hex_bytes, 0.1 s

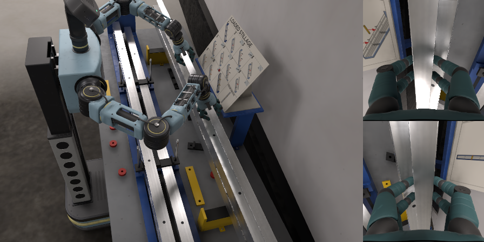R 219 972 946, 40 91 11, 87 -42 25, 29, tips 19 -22 130, 19 23 131, -19 23 131, -19 -22 130. L 108 974 1351, 40 91 12, -88 42 -24, 29, tips 19 22 131, 19 -23 131, -19 -23 131, -19 22 130. Base. Camera 1265, 6 74 67, 100 -8 0

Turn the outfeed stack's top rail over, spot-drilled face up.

7FB7D87F371B7FA7FDDF580080080080080080080080080080080080080682C8008FC8097FBDF5800800800800800800800800800800800800800800800
